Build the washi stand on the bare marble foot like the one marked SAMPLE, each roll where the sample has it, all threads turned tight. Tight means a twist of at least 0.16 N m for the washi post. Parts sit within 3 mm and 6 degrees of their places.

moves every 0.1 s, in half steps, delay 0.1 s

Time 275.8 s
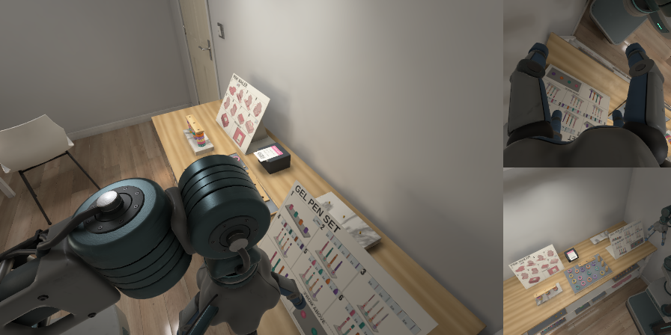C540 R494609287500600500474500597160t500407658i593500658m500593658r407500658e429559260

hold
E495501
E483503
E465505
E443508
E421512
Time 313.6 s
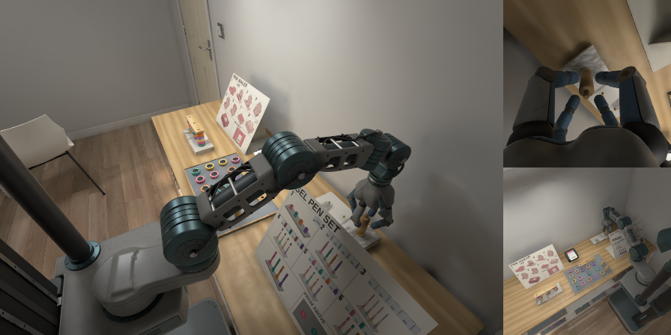C540 R584663378500600500433500574046t500467658i532500657m500533657r467500657e518583353

R500500500500392500500
R498500499500412500500t500506500i494500500m500494500r505500500
R498500499500450500500t500512500i488500500m500488500r511500500
Rt500512500m500488500r511500500
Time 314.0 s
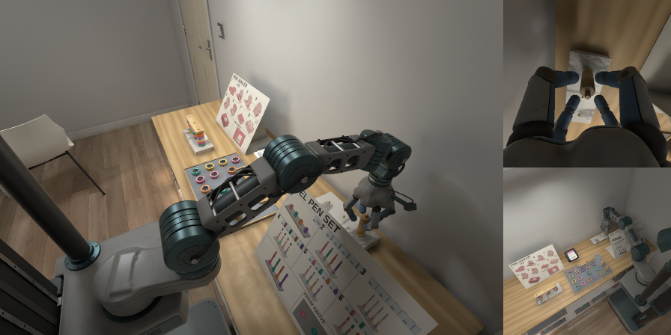C540 R584663378500600500400500506044t500468658i531500657m500532657r468500657e519584351

R500500500501502498500i489500500m500489500r511500500
R500500500500512500500t500501500i499500500m500495500r505500500
R500500500500538500500i501500499m500500499r505500500
R502502501500566500500t500506498i492500497m500494497r505500498
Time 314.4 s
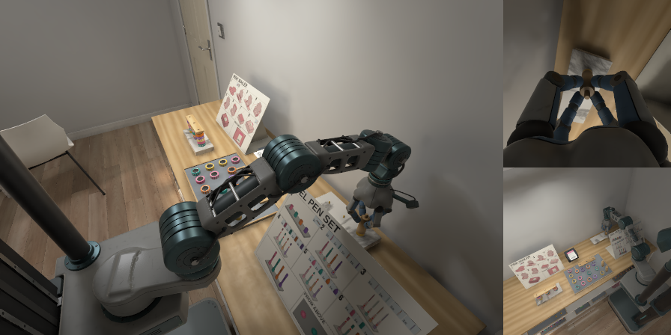C540 R584663377500600500400500501024t500478658i523500659m500521658r479500658e519584351

R500502500500596500500t500513494i480500491m500483492r514500493
R498500499500614500500t500519490i471500485m500474486r523500486
R500500500500624500500t500520490i471500484m500473485r525500485
R498498499500626500500t500519490
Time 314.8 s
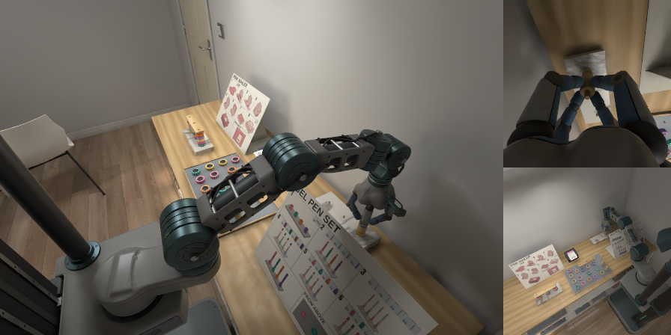C540 R584663378500600500419500559021t500479658i522500658m500519657r481500657e518583352

R497498501502626501500
R497498501502626501500
R497498501500624500500
R497498501500624500500
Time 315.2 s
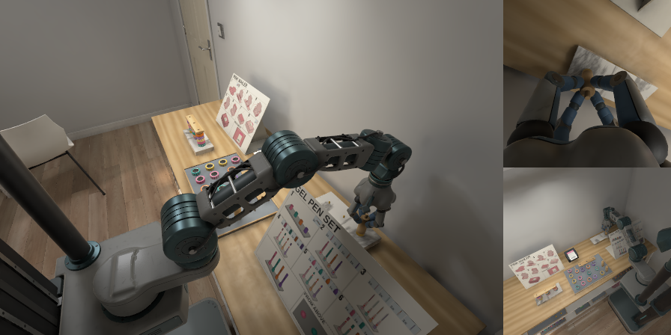C540 R584664377500600500496500600021t500479657i521500658m500519657r481500657e518583354

R496498502500626500500
R496498502502626501500
R496498502502624501500
R498498503500624500500
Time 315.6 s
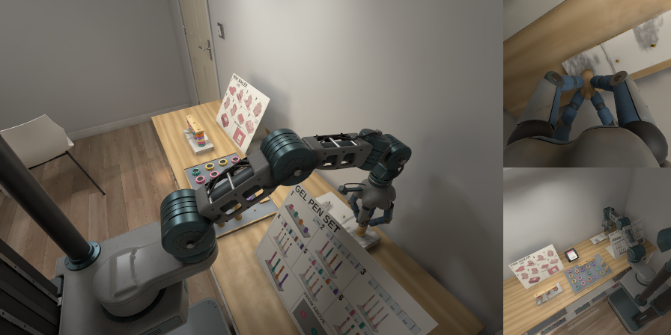C540 R584664377500600500576500565021t500479657i521500658m500519657r481500657e517583356

R498498503500626500500e495508518
R498498503500626500500
R497498505500624500500
R500498504500622500500
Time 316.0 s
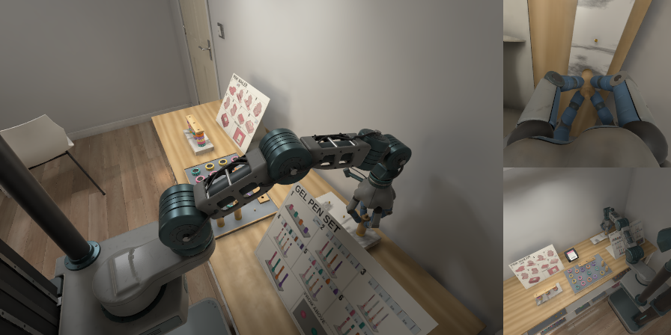C540 R584664377500600500598500481021t500479657i521500658m500519657r481500657e516584358

R500498504500608500500
R500498504501586498500
R500498504501550498500
Rm501474485
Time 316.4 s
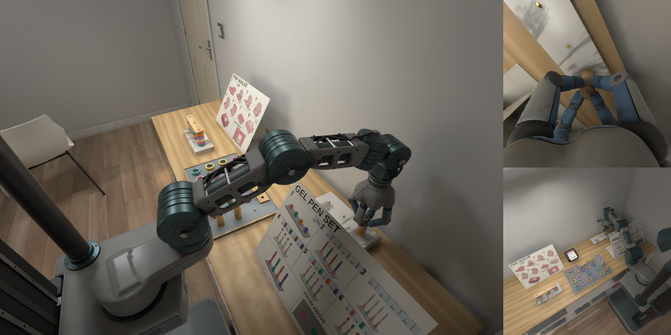C540 R584664377500600500558500418021t500479657i521500658m500519657r481500657e515586360

Rm501474485
Rm501474485
Rm501474485
Rt500509496i485500493m501486494r513500494
R501496505500494500500t500499500i501500500m500499500r501500500
R501496505500476500500t500498500i502500500m500502500r498500500
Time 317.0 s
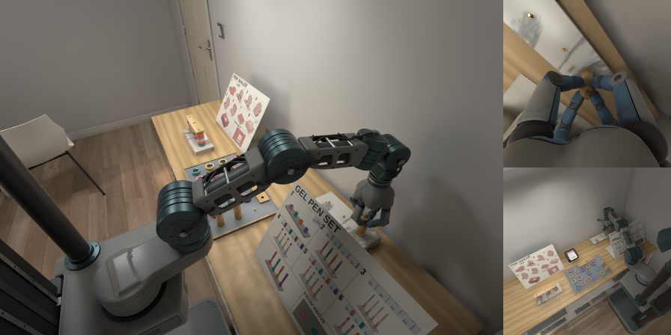C540 R584664377500600500551500414022t500479657i522500658m500520657r481500657e515586360

R500498504500446500500t500496500i504500500m500504500r496500500
R500498504500414500500t500490499i510500499m500510499r490500499
R501500503500390500500t500490500m500512499r487500499
R503500499500380500500t500493500r491500500
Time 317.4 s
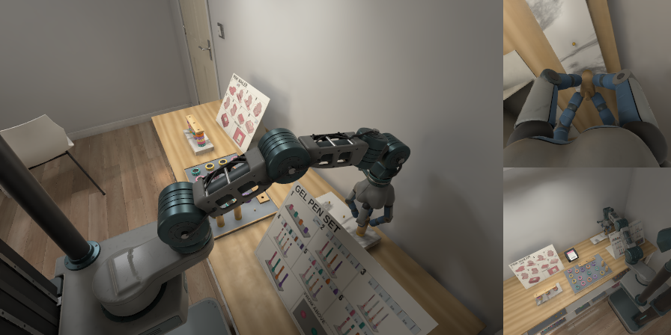C540 R584663378500600499583500444036t500472657i528500658m500527658r474500657e515585359

R501500498500376500500m500504500
R498498499500374500500i501500500e500494496
R500498500500374500500m500499500
R499500502500374500500m500499500
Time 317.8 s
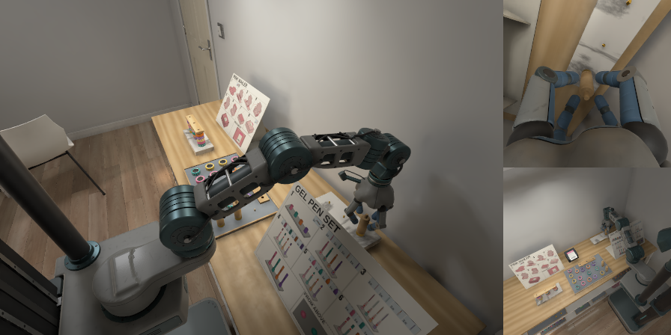C540 R584663378500600500596500529047t500467657i533500657m500533657r467500657e516584358

R501502498500376500500
R501500498500376500500
R500498500498374499500
R499498502498374499500
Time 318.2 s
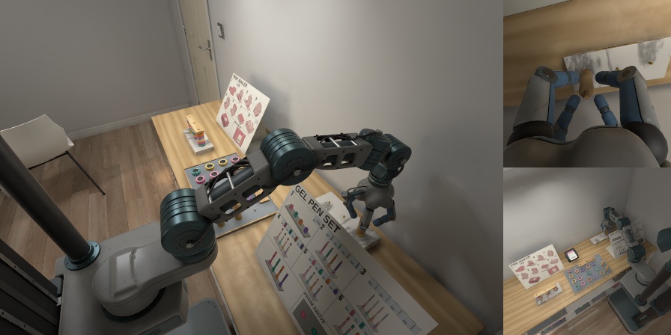C540 R584663378500600500537500593046t500467657i533500657m500533657r467500657e517583356

R500500500500376500500
R498500499500376500500
R500500500500374500500
R499500502498374499500
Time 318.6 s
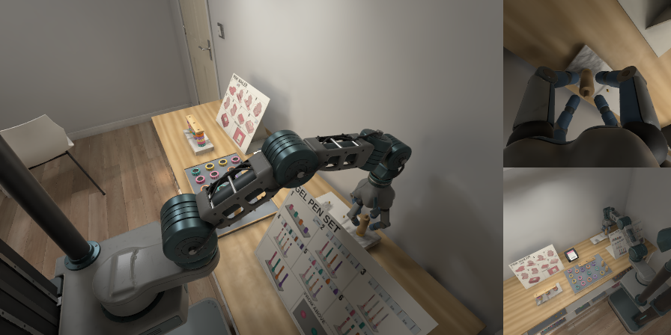C540 R584663378500600500451500587046t500467657i533500657m500533657r467500657e518583353

R500500500498374499500
R500500500500384500500
R501500498500400500500
R500500500500430500500t500512500i489500500m500489500r512500500
